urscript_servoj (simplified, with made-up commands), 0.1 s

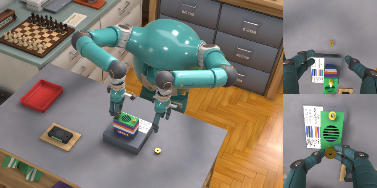R joints 139 50 -87 80 114 -95 62, 546 -73 165, 0 0 -100, 100 -4 0, 17, tips 0 -18 146, 12 17 146, -12 16 147. L joints 135 55 -80 76 109 -102 -135, 565 126 188, 0 1 -100, 99 -14 0, 71, tips 0 45 146, 12 -44 147, -12 -44 146. Torso joints 370. Base. Camera 1637 357 1366, -70 -21 -68, -32 95 3
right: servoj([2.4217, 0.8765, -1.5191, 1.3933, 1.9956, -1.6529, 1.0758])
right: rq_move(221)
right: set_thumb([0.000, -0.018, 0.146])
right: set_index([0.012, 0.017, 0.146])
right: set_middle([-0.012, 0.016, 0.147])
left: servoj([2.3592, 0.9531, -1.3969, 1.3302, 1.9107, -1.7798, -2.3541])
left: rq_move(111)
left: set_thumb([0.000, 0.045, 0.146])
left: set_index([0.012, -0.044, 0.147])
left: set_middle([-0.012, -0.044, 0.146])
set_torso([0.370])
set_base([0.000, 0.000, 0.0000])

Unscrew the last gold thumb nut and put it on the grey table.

right: servoj([2.3815, 0.8683, -1.4513, 1.3857, 1.9540, -1.6902, 0.5917])
right: rq_move(251)
right: set_thumb([0.000, -0.001, 0.139])
right: set_index([0.012, 0.006, 0.142])
right: set_middle([-0.012, 0.003, 0.142])
left: servoj([2.3595, 0.9528, -1.3968, 1.3287, 1.9107, -1.7804, -2.3553])
left: rq_move(110)
left: set_middle([-0.012, -0.044, 0.147])
set_base([0.000, 0.000, 0.0001])
